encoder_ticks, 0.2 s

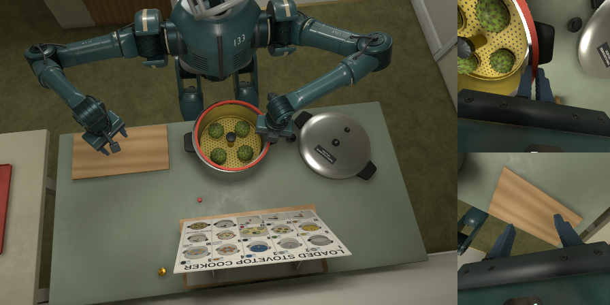R joints 119 78 -99 116 -76 105 -5, 360 -359 1023, 0 0 -100, 70 -72 0, 68. L joints 123 39 -114 118 -69 77 56, 379 140 969, 0 0 -100, 25 97 0, 8. Torso joints 335. Base. Camera 767 -54 1962, -33 5 -94, 12 99 1
3401,2933,926,3369,1185,3243,1995,68,3443,2497,746,3393,1265,2919,2686,8,335,0,0,2048

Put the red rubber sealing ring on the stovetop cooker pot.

3401,2933,926,3369,1184,3243,1995,68,3443,2495,746,3392,1264,2920,2687,20,335,0,0,2048
